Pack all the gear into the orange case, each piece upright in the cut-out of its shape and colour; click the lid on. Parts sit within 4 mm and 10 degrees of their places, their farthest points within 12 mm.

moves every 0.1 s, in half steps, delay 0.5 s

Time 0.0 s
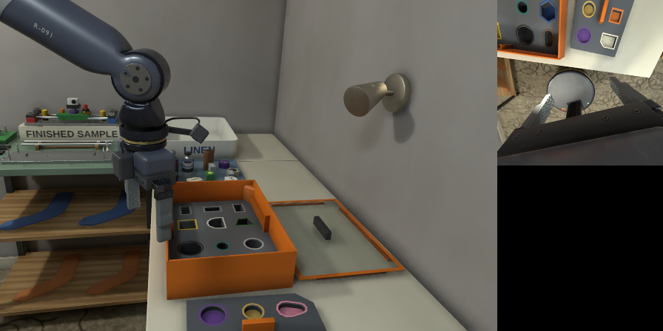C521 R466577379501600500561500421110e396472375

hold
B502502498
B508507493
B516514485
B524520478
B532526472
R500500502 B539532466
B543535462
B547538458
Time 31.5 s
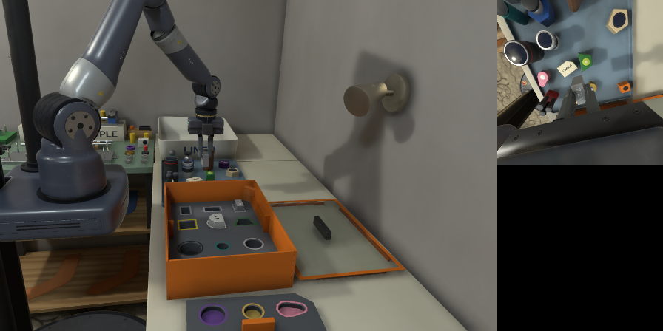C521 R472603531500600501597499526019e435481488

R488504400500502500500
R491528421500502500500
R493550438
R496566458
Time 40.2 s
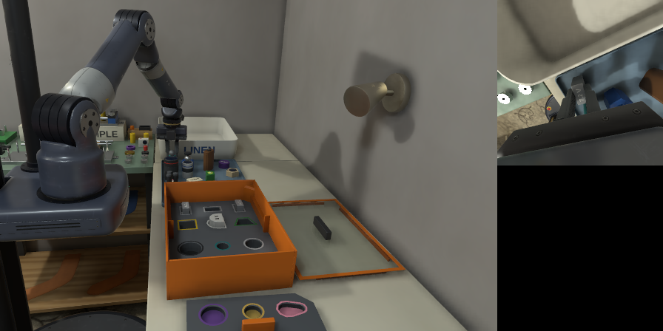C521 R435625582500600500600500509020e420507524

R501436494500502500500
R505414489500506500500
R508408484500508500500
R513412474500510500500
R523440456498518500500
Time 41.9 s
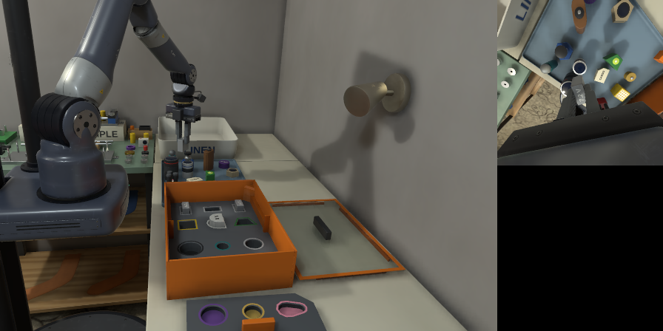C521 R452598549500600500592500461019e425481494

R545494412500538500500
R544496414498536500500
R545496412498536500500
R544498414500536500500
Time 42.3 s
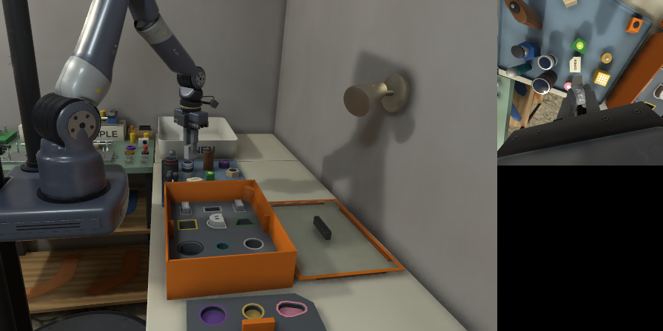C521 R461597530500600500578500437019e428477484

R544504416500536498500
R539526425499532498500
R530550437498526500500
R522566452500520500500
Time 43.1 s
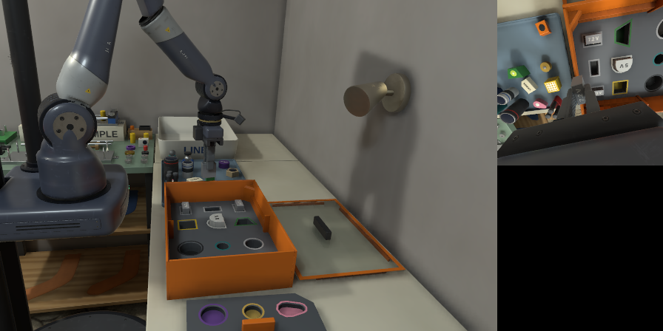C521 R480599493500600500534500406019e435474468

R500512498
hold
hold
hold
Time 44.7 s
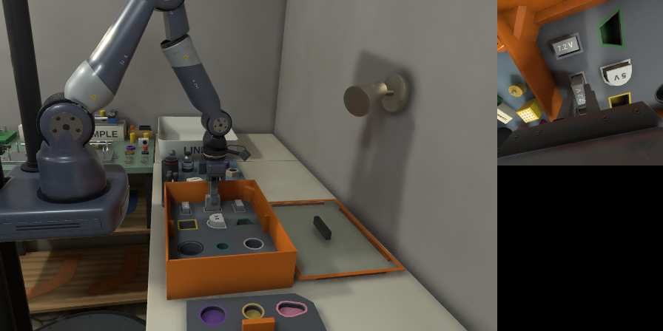C521 R484619484500600500522500402019e452484470

R500508498
R500508498
R499510498
R499510498
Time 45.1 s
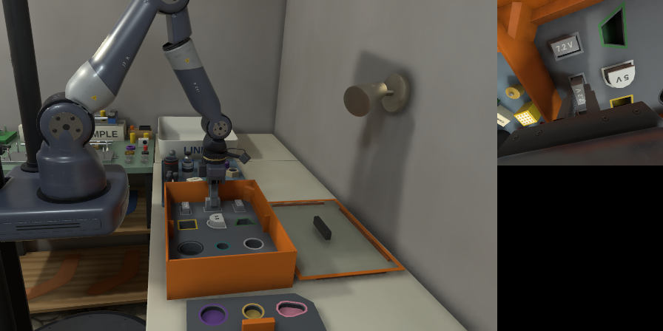C521 R484621484500600500522500402019e454485471

R499508498
R500506498
hold
hold
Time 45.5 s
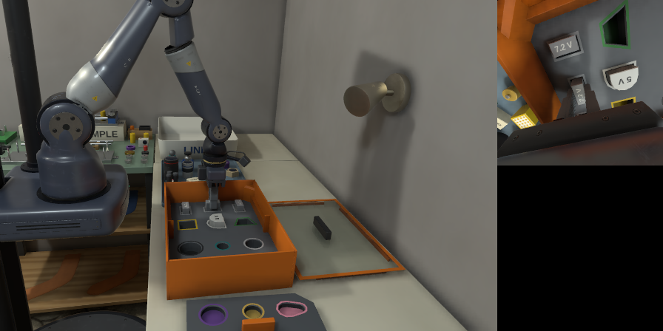C521 R484624484500600500522500402019e456487472

R500502498500500500511
hold
hold
hold
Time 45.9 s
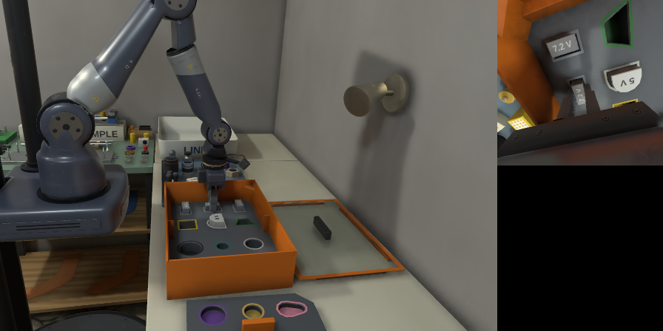C521 R484625484500600500522500402019e457488472

R498496500
R498482500
R498464501
R497436505
R493418513500500500525
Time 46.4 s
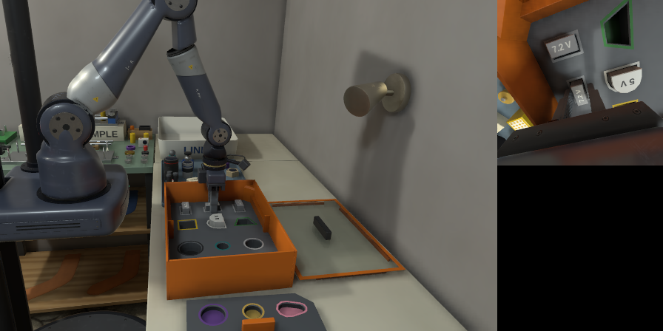C521 R484626484499600500522500402030e457488473

R483422527500498500500
R475438541
R466464562498496500500
R457488580500494500500
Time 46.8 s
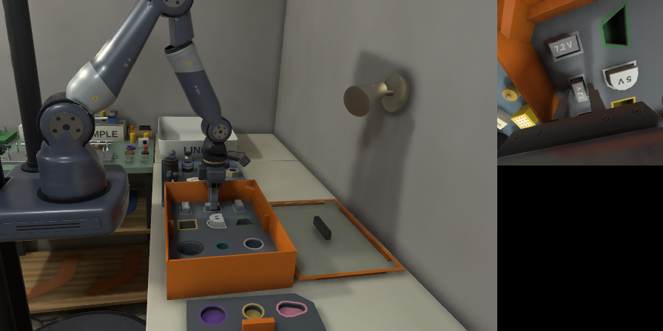C521 R484622484500600500522500402030e455486472

R453510587500492500500
R457524580500492500500
R463544567
R473556549502496500500
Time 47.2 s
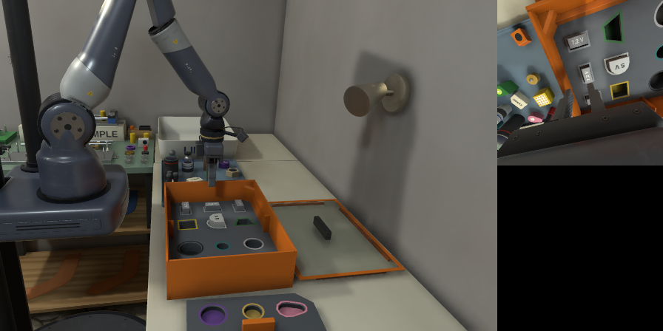C521 R481606490500600500523500403030e441477469

R482550531
R490534514
R497520503
R500512500
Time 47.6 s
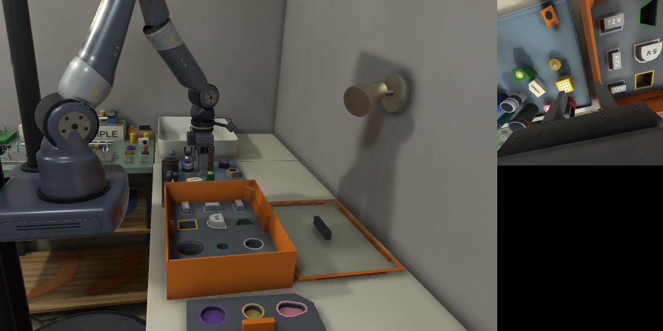C521 R472607508500600499528499404055e437478479

hold
R499500498
hold
hold
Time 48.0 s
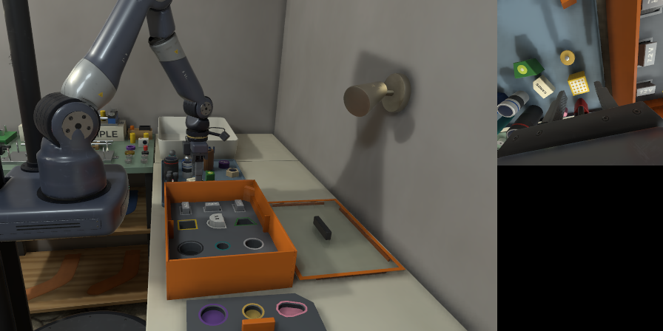C521 R468617516500600499530499405055e440484489

R498512500
R498526500
R498528500
R499522498
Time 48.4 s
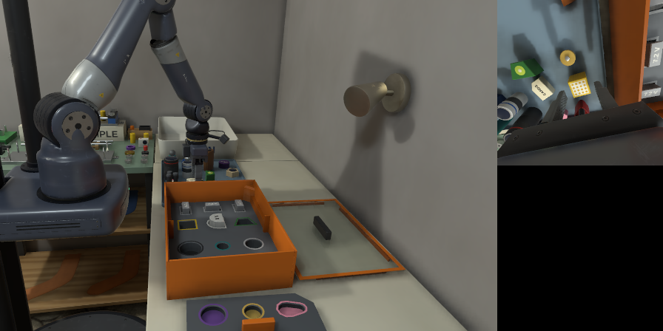C521 R468619517500600500530500405055e441485490

R500512498
hold
hold
R498498500500500500471
hold
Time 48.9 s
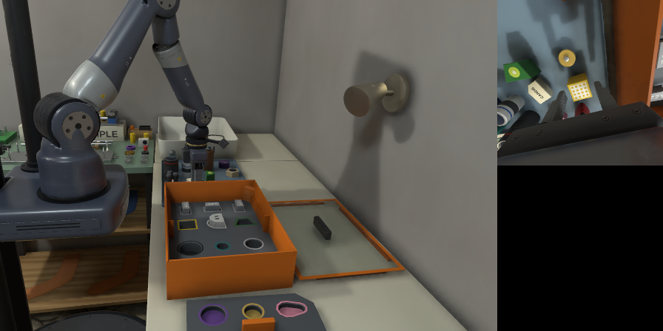C521 R467623517500600500530500405055e443488492

hold
hold
hold
hold
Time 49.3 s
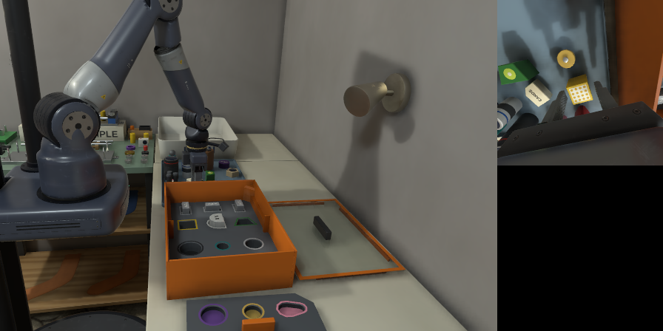C521 R467625517500600500530500405055e444489493

R500496498
R500484498
R501468494
R500444484
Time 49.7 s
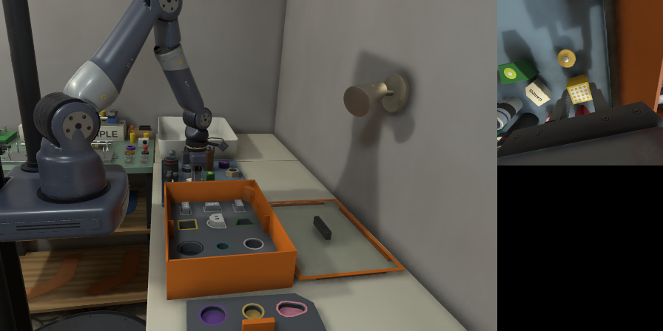C521 R467625517500600500530500405038e444489493

R501424471
R502416457500502500500
R503418445
R503430439500502500500
R503442431500504500500
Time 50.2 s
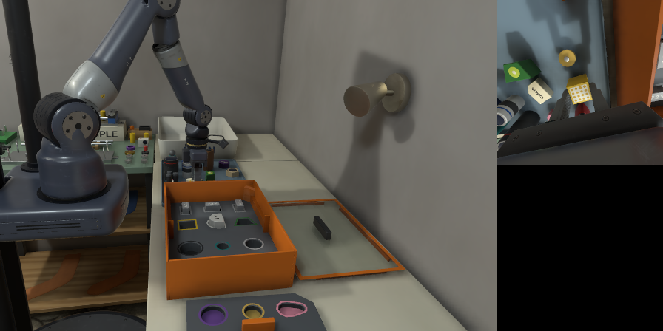C521 R467622517500600500530500405037e443487491

R504468417500504500500
R505492404500504500500
R505518404498504500500
R505536404498504500500
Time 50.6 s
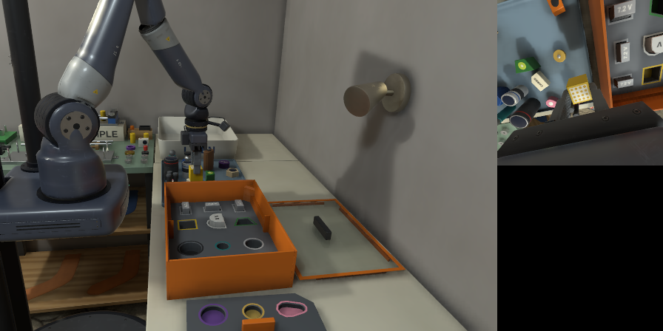C521 R468605508500600500529500404037e433476477

R505548406498504500500
R505550413500504500500
R503550424500504500500
R503546439
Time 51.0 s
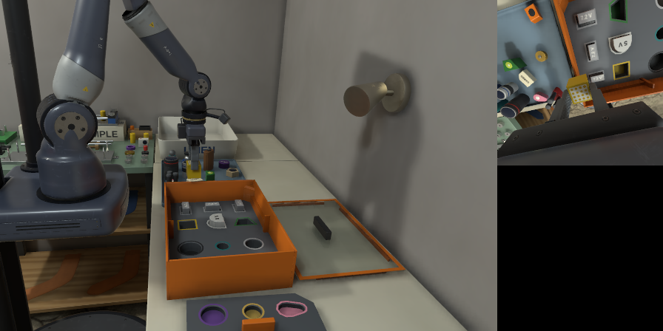C521 R469597490500600501526501404037e426470464

R502538459498502500500
R500528477
R500516490
R501510496
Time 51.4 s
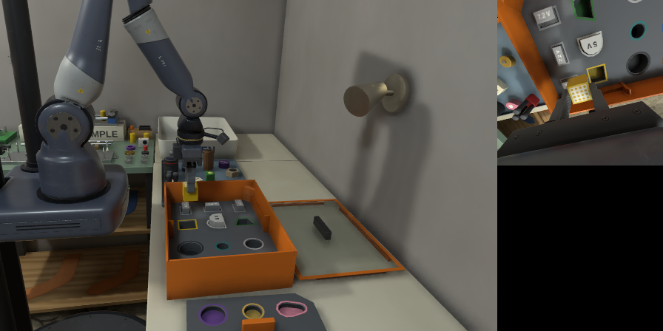C521 R470606470500600501523501403037e434472459

hold
hold
hold
R499502498
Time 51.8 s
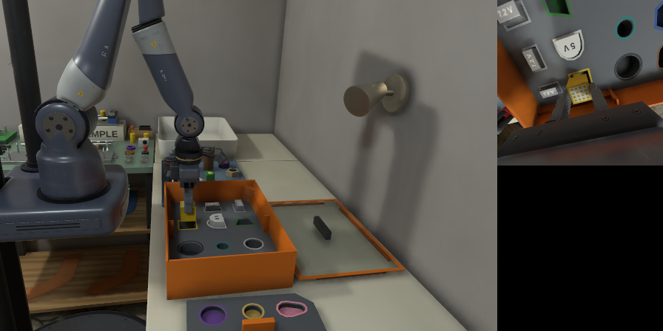C521 R470615461500600500521500402037e444476456

R499504498500498500500
R499506498
R498508500
R498510500
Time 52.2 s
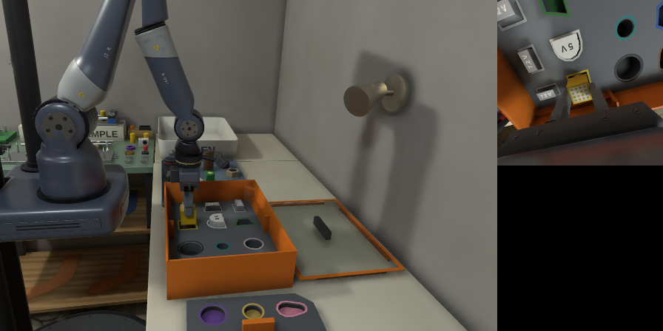C521 R470616460500600500521500402037e445477456

R498510500
R500510500
R500510500
R499510498
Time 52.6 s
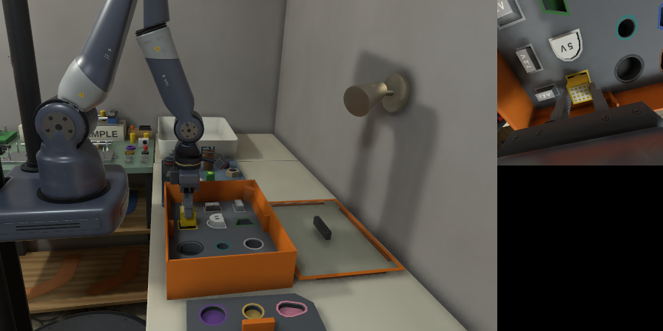C521 R470617460500600500522500403037e447478456

R499510498
R500510500
R500508500
R498508500
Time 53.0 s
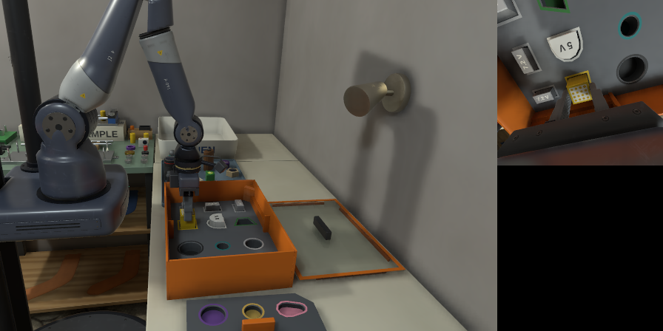C521 R470620460500600500522500403037e449479457

R498510500
R500510500
R500510498
R499508498
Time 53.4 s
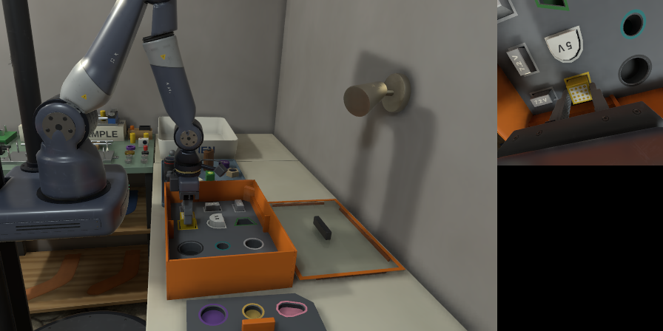C521 R470622460500600500522500403037e452481457

R498506500
hold
hold
R500500500
